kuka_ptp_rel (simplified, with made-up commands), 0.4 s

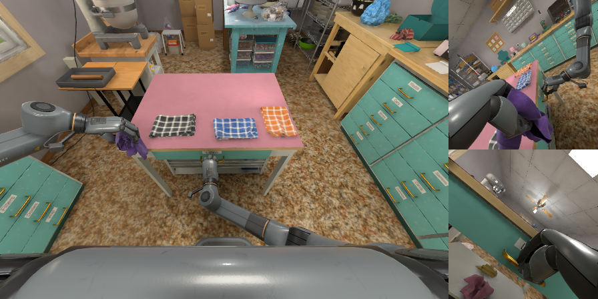R joints 11 4 -61 63 -85 -57 115, 517 79 31, 71 1 -70, 70 3 71, 0, tips 16 43 120, 24 53 123, 6 55 123, -13 53 120. L joints 5 96 -30 94 -25 55 84, 476 352 253, 9 -24 -97, -39 88 -26, 15, tips 17 -31 123, 25 -63 124, 6 -62 125, -14 -58 121. Torso joints 635. Base. Head 0 54. Camera 120 0 696, 58 0 -81, 0 -100 0

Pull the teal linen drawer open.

R: PTP_REL {A1 -1.21, A2 0.52, A3 -0.54, A4 1.53, A5 -0.39, A6 -0.70, A7 -0.47}
R: SET_thumb({thumb_x -1.0, thumb_y -7.8, thumb_z 3.2})
R: SET_index({index_x 0.0, index_y 4.3, index_z 1.7})
R: SET_middle({middle_x 0.0, middle_y 2.4, middle_z 0.8})
L: PTP_REL {A1 -0.73, A2 0.50, A3 0.44, A4 0.46, A5 0.55, A6 -0.26, A7 -0.38}
L: GRIP(14.3)
